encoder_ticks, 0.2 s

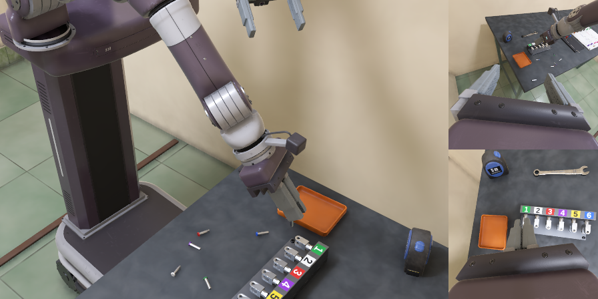R joints -3 64 -2 74 42 14 124, 692 -120 904, 53 19 -82, 35 -94 1, 7. L joints 8 -8 32 134 -49 -43 -161, 432 123 1074, 74 -42 -52, -49 -87 0, 94. Torso joints 722. Camera 1119 -723 1627, -55 55 -63, 72 70 -1
2015,2775,2023,2891,2522,2212,3464,7,2134,1962,2415,3575,1491,1560,211,94,722

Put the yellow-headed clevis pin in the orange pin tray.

1943,2752,2064,2916,2621,2119,3442,0,2135,1962,2415,3575,1490,1560,211,94,722
